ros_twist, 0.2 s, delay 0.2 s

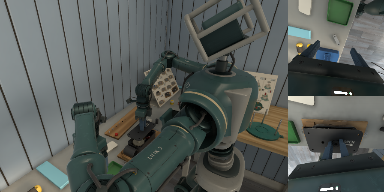R 344 19 969, 0 0 -100, 27 -96 -1, 22. L 327 366 1028, 0 0 -100, -100 -1 0, 99. Base. Camera -48 632 1494, 48 -76 -43, -84 -54 1

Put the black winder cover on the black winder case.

right_twist: {linear: {x: -0.004, y: 0.004, z: -0.011}, angular: {x: 0.00, y: 0.00, z: 0.00}}
right_gripper: {position: 0.000}
left_twist: {linear: {x: 0.000, y: 0.000, z: 0.000}, angular: {x: 0.00, y: 0.00, z: 0.00}}
left_gripper: {position: 0.099}
cmd_vel: {linear: {x: 0.000, y: 0.000}, angular: {z: 0.00}}
